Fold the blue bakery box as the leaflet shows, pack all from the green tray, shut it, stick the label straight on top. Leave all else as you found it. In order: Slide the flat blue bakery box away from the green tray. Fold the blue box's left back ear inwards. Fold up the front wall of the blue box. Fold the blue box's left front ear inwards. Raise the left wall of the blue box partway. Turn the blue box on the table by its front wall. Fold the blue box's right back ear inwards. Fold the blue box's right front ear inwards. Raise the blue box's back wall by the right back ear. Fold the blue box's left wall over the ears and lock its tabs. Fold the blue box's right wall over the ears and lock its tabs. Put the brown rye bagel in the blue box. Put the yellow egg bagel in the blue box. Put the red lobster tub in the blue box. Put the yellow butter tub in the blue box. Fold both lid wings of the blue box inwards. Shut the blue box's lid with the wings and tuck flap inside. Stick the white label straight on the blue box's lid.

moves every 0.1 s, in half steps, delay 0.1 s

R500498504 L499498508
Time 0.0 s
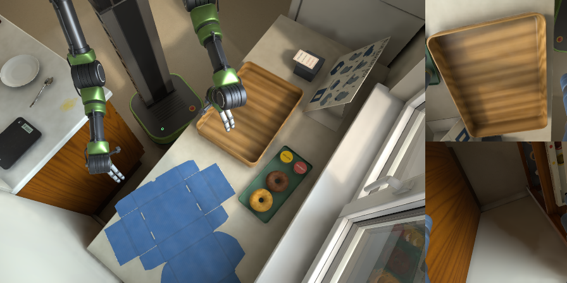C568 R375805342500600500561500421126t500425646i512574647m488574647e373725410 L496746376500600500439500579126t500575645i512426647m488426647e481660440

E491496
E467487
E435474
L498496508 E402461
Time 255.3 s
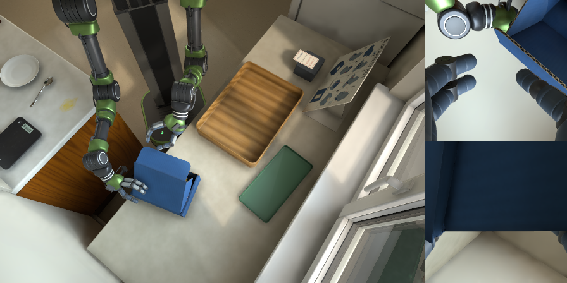C568 R410802308582537457551418527096t500443645i512557647m488556647e369777423 L431760351424538447563565457039t500529645i512472647m488472647e469779460

Ri500495500 L465514485
hold
hold
hold
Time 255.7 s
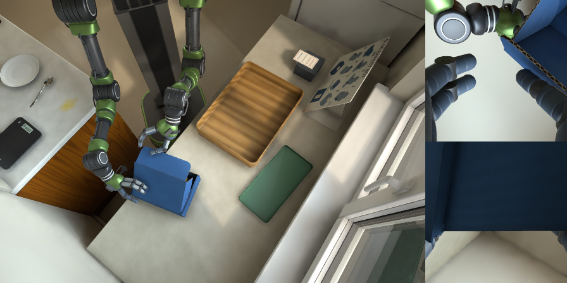C568 R410802308582537457551418527096t500443645i512556646m488556647e369777423 L425762348424538447562566457039t500529645i512472647m488472647e467777457

L501500502
hold
hold
hold
Ri500496501 L499500502
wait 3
R502498509505506497500 L504512501500504500500
R502498513510512495500 L506526500500506500500
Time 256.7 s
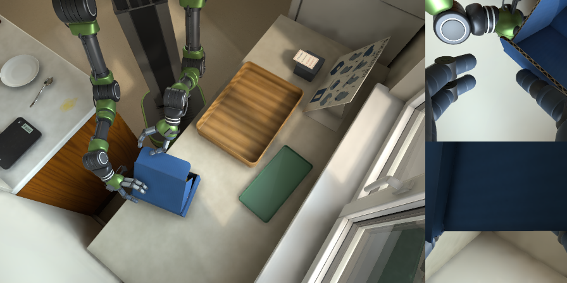C568 R410802308582537457551418527096t500443645i512556647m488556647e369777423 L425763348424538447562566457039t500529645i512472647m488472647e467777457

R502498515 L507540504
R503498511502506501500 L507546511
R503498509495500503500 L508550515
R503500509493498504500i500502500 L506552514
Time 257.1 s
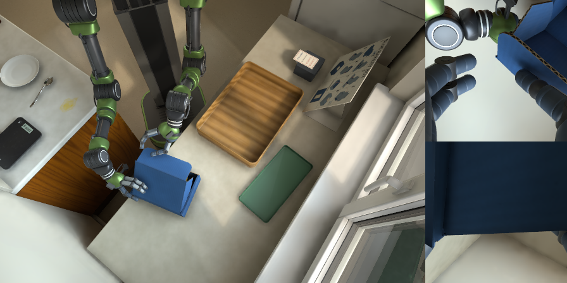C568 R410802310581537454551416521094t500443645i512553647m488556647e369777425 L426768349423538449561566456038t500528645i512472647m488472647e468778459

R503500509490496505500i500503499 L506554514t500502501
R504500507490496505500 L505554512
R504500507492496506500 L503552505t500503501
R504500507493498504500i500501500 L498546499t500504501
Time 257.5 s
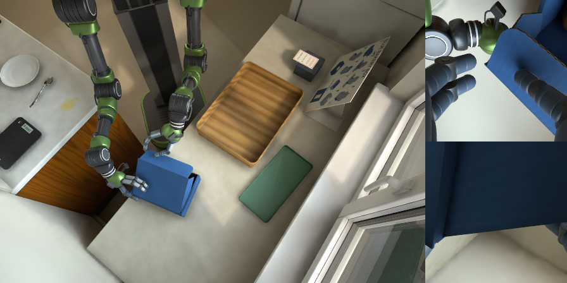C568 R411803311581537454553419526095t500443645i512555647m488556647e369778427 L427776351423538449561565456037t500527645i512472647m488472647e469780465

R502500507493498504500 L495542494
R502500507493498504500 L496540493t500505501
R502502507490496505500 L497542497t500506501
R503504509487494509500 L499544502
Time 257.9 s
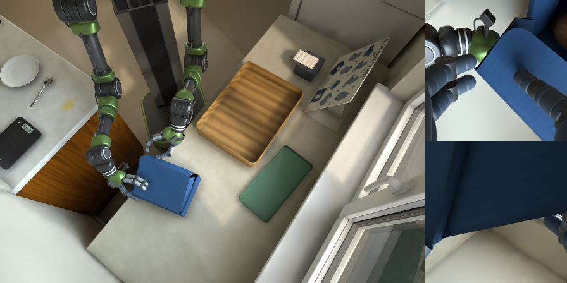C568 R411803312580537454554422531096t500443645i512556647m488556647e369779428 L427783350423538449561565456037t500526645i512472647m488472647e469781467

R503504511483492509500 L502544507t500507501
R503504511480492511500 L503542509
R503506511482492511500 L503540509t500506501
R502508513482492511500 L503538509
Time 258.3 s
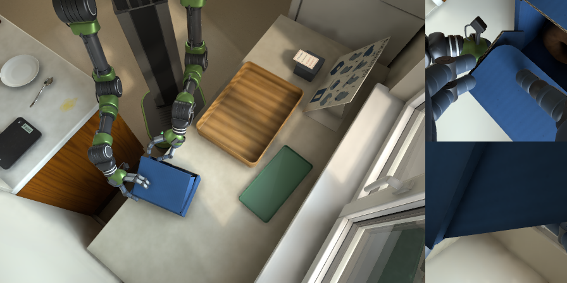C568 R411803313581537454556428540096t500443645i512556647m488556647e369780431 L427791351423538449561566456039t500529645i512472647m488472647e469782469

R502508513483492509500t500501501 L504538507
R502508513483492509500 L502534507
R500508513483492509500 L502524507
R501508511482492511500t500501500 L503510509t500502501
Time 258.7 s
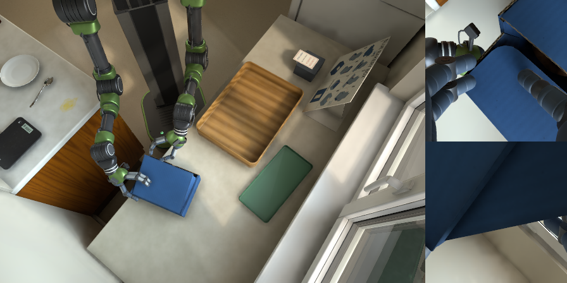C568 R411805314580537454558435549096t500443646i512556647m488556647e369781434 L427797352423538449561566456041t500531646i512472647m488472647e470783472

R501508511483492509500 L510498524t500501500
R503510511484492510500t500504500i500496500m500497500 L518486539
R500510513482490511500t500499500i500499500m500500499 L521478540t500499500
R500512515481490513500 L524470530t500498500
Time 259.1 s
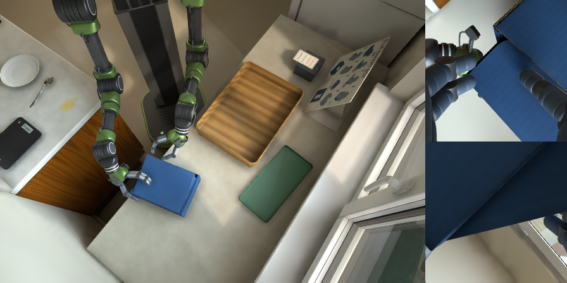C568 R412805315580537453559443557094t500444646i512556647m488556647e369782437 L429799355423538449561566456043t500532646i512472647m488472647e470784476

R498512512480490513500m500501500 L525470520t500497500
R499512510478490512500m500501500 L527468514
R499514510478490512500 L526468512
R499512510480490513500 L528468511
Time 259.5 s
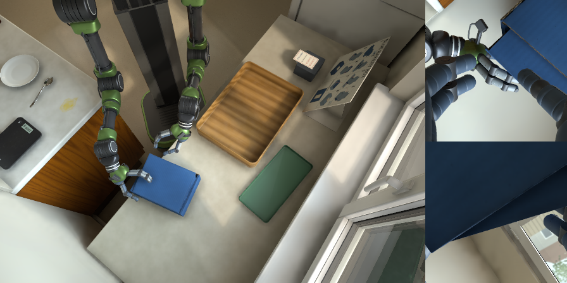C568 R412807316580537454559453565096t500443646i512557646m488556646e369782440 L433794359423538449561566456041t500530646i512472647m488472647e471784479

R499514510484492510500 L539468497
R499518510 L550468479
R500522506i500493501 L560468466
R501524504i500491501 L560470461
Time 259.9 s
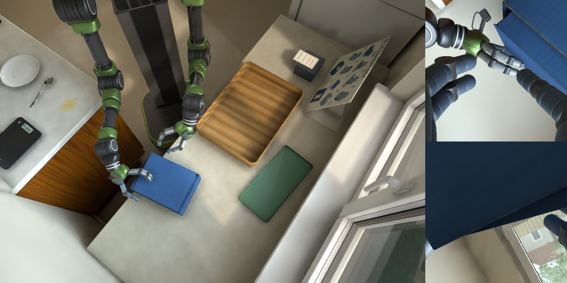C568 R412807317581536453558461571099t500443646i512562646m488556646e369783441 L439789359423538449561566456040t500530646i512472647m488472647e472784477

R500524506i500490501 L544480471
Ri500487502 L525488485
Ri500485502
Ri500484503
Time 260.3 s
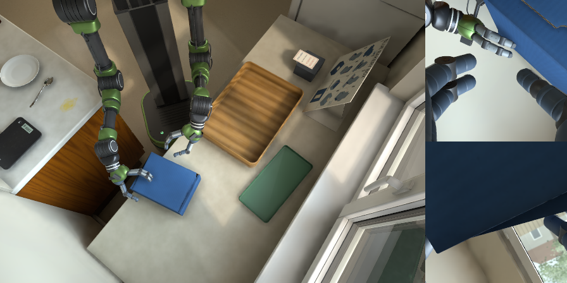C568 R411808317581535454558459571099t500443646i512563645m488556646e369783441 L446785354423538449561566456040t500530646i512472647m488472647e474782471

Ri500483503
Ri500482503
Ri500481503
R500522506i500479503
Ri500478503 L498500499
Ri500477502 L499500498
R500522506495498511500i500476502
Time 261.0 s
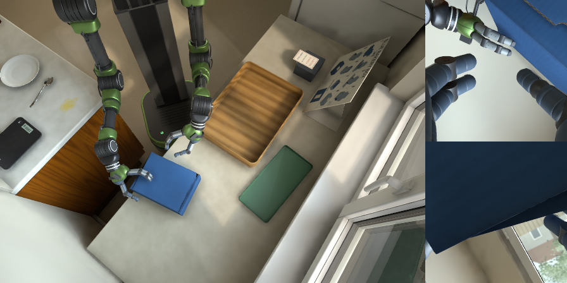C568 R412807317582535454557459571099t500443646i512562646m488556646e369783441 L447785354423538449561566456040t500530646i512472647m488472647e474782471

Ri500475502
Ri500474502
Ri500473502
Ri500472502
R501518504495498509500i500472502
R499512504496500507500i500471501
R499504502497500503500i500470501
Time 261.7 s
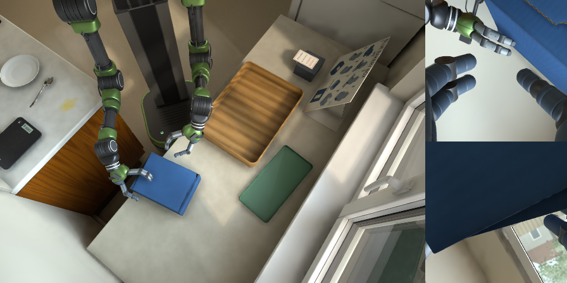C568 R412807317582535454557459571098t500443646i512560646m488556646e369783441 L447785354423538449561566456040t500530646i512472647m488472647e474782470

R500496500498502501500
R499492498i500471500
R498494499497500503500
Ri500484499
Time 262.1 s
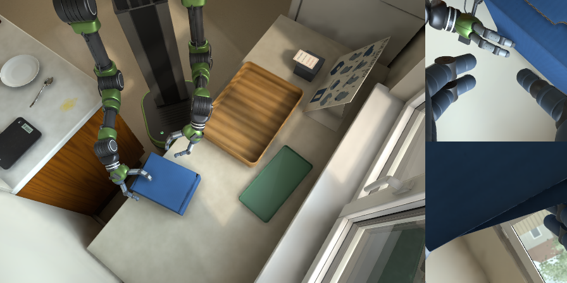C568 R412806317582534454557457570091t500443646i512547648m488556646e369783441 L447785353423538449561566456040t500530646i512472647m488472647e474782470

Ri500490500
Ri500494500
Ri500496500
Ri500499500
R499504502499500502500i500502500
Ri500504500
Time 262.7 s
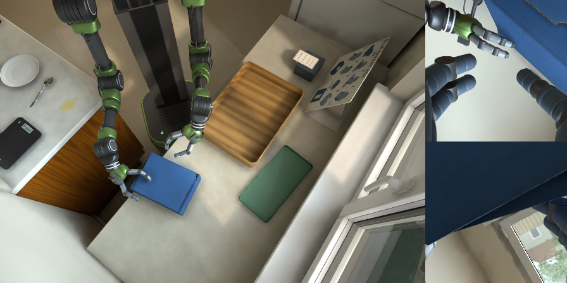C568 R412806317582534454557458571088t500443646i512541648m488556646e369783441 L447785353423538449561566456040t500530646i512472647m488472647e474782470

Ri500507500
R499502504500502500500i500509500 L504500507
R498502506506506500500i500511499 L526510531
R496500507512512495500i500511499 L551518553502496501500t500499500m500501500
R495500509516518494500i500510499 L557522555506488502500
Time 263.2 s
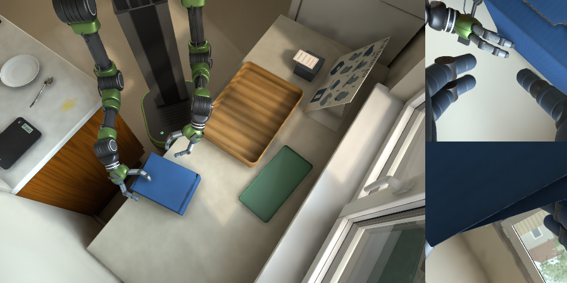C568 R411806317581535454558457570092t500443646i512549648m488556646e369783442 L448785355423538449561566456040t500530646i512472647m488472647e474783472

R495498511519520491500i500505499 L548522542512478502500t500498499i500502499
R497496510521518492500i500501499 L534518520518470503500i500501500
R498494506522514490500i500499500 L523516507522464502500t500498500i500501500m500501500
R501492502522512488500 L516518501524462503500t500499500i500501500
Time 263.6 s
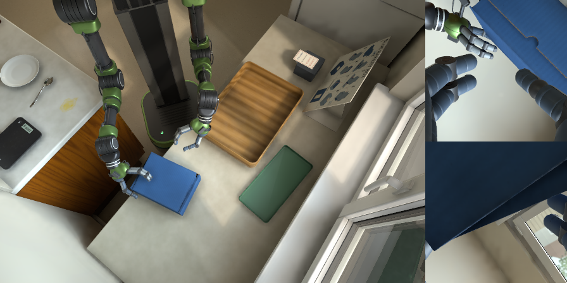C568 R411806319578537449562448558096t500443646i512557646m488556646e369783443 L456789362428540444564568466037t500528645i512473647m488473647e474784479

R502490501523512486500 L517516499524460503500
R501490498523512486500 L517516499522460502500t500496499i500504499m500504499
R499488496523512486500t500500499 L517514499522460502500t500499500i500501500m500501500
R498488493524510484500 L515514498525460501500t500496499i500503499m500503499
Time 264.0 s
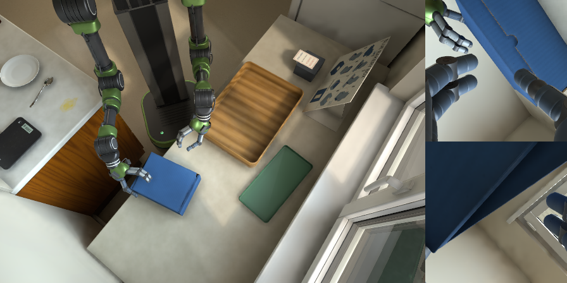C568 R411805318577538449562437547096t500443646i512556647m488556646e369783441 L459792361440547435568573490035t500526645i512474647m488474647e474784479

R498488491524510484500 L515514498525460501500t500501500i500499500m500499500
R497490491524512484500 L516516496524460503500t500497500i500502500m500503500
R497490491523512486500t500501500 L516514496524460503500t500500501m500501501
R497490491521512485500 L518514497524460503500t500498500m500502500
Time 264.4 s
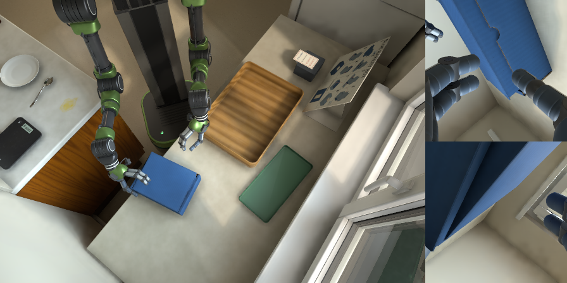C568 R410804317577537449558426534096t500443645i512556647m488556646e369782437 L462795360455556430566573516031t500525645i512476646m488476646e473784477

R496492493520510487500 L517514499524460503500t500500501m500501500
R497494495514506489500 L515514498524460503500
Rt500501501 L515514498522462502500
L511510499516474501500
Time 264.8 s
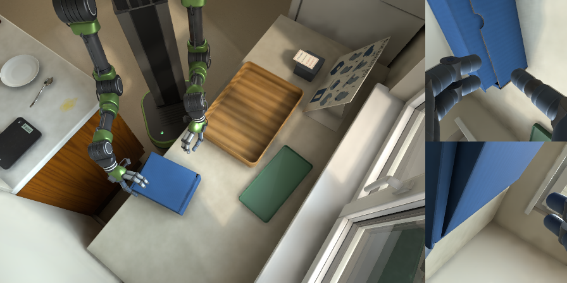C568 R410802315577537449554419521096t500443645i512556647m488556646e369780433 L465798359470565430558571540029t500524646i512477646m488477647e472783471

Lt500500499
hold
hold
hold
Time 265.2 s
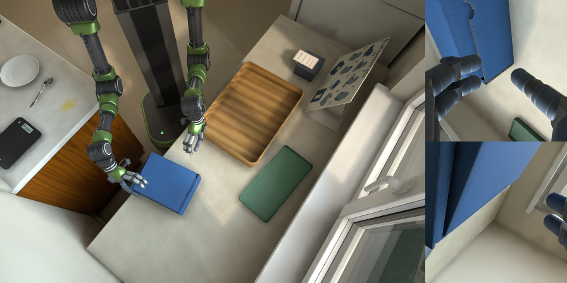C568 R410803315577537449553418520096t500443646i512556647m488556646e369780432 L467799359478570432553567552029t500523645i512477646m488478647e472782468

hold
hold
hold
L501498502
hold
Rt500500499
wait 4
L459498504486504504500t500502500i500498500m500498500
Rt500500501 L417500504471508506500t500505500i500495500m500495500
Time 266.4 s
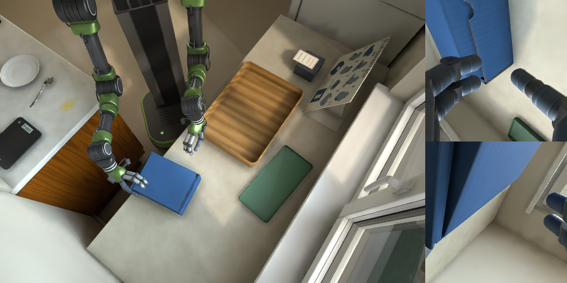C568 R410803315577537449553418521096t500443645i512556647m488556646e369780432 L467799359478569431553568551029t500524645i512477646m488478647e472782468

L385500507460512507500
L372500508456516508500t500504500i500496500m500496500
L371498507455516510500t500504500i500496500m500496500
L375500504457516510500t500504500i500496500m500496500
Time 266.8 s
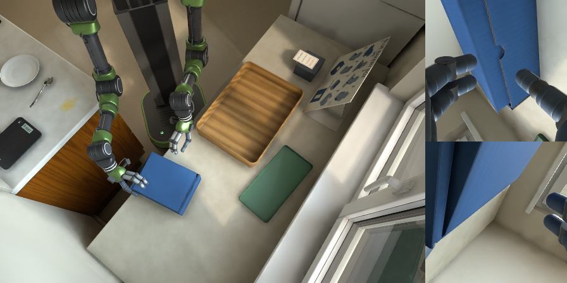C568 R410802315577537449553418520096t500443646i512556647m488556646e369780432 L449799359471553420553578532039t500529645i512473646m488473647e470784477

L395500494464512508500
L420502482475510505500
L447502474
L469498472493504502500
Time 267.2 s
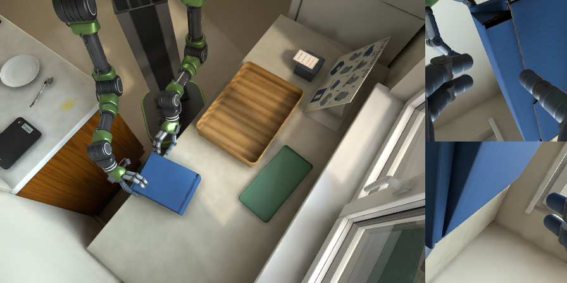C568 R410803315577537449553418520096t500443646i512556647m488556646e369780432 L432799357463536414551585514045t500532645i512469646m488469647e469785483

L484490478
L491480487
L494470492
Rt500501500 L496462493
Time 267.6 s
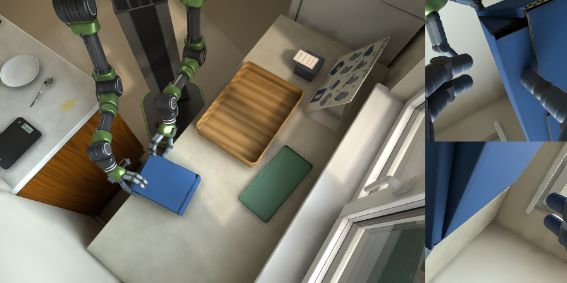C568 R410802315577537449553418521097t500442646i512556647m488556646e369780432 L429797354463535414551585512047t500533645i512469646m488469647e467784480

L496456493
L495450490t500498501
L493442489
Rt500502500 L493436488
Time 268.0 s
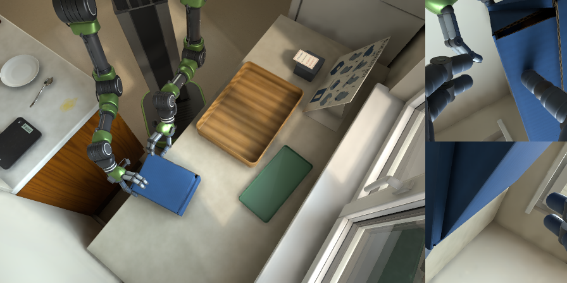C568 R410802315578537449553418521097t500442646i512556647m488556646e369780432 L428791353463535414551585512047t500534646i512469646m488469647e466784477

L492432485t500497500
L491432487
Rt500502500 L495434490
L500440500t500498500
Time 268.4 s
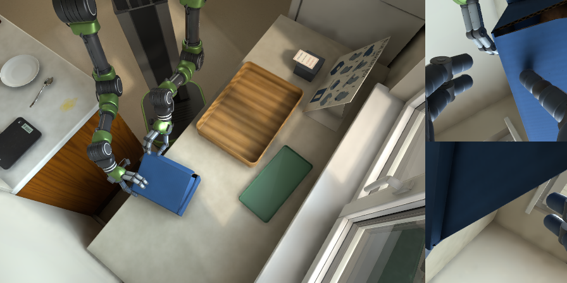C568 R410802315577537449553418521096t500443645i512556647m488556646e369780432 L427780350463535414551585512046t500532646i512469646m488469647e464782471

L516452524
L535470550
L552488570500498500500t500501500
R503496503 L564500573504498499500t500499500
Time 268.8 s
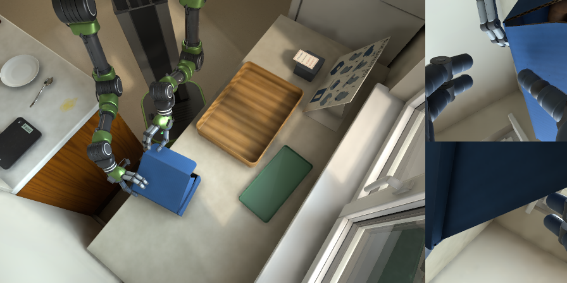C568 R409803315577537449553418521095t500444645i512556647m488556646e369780432 L430773354462534414551585512044t500530646i512469646m488469647e464782470

L576518558511494499500t500500499i500502500m500502500
L587534538520492498500t500497500i500504500m500504500
L599550517528488496500t500497499i500502500m500502500
L606562502535486496500t500497500i500502500m500503500
